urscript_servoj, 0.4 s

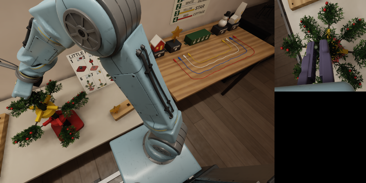R joints -35 21 5 107 -103 -33 -86, 452 426 413, 16 72 -67, 98 -22 0, 7. Torso joints 537. Base. Camera 2 152 812, 49 -25 -83, -46 -89 0
servoj([-0.6040, 0.3719, 0.0863, 1.8692, -1.8051, -0.5688, -1.5069])
rq_move(232)
set_torso([0.537])
set_base([0.000, 0.000, 0.0000])

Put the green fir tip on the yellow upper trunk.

servoj([-0.6007, 0.3726, 0.0899, 1.8738, -1.7972, -0.5656, -1.5185])
rq_move(100)
set_base([0.000, 0.000, -0.0001])
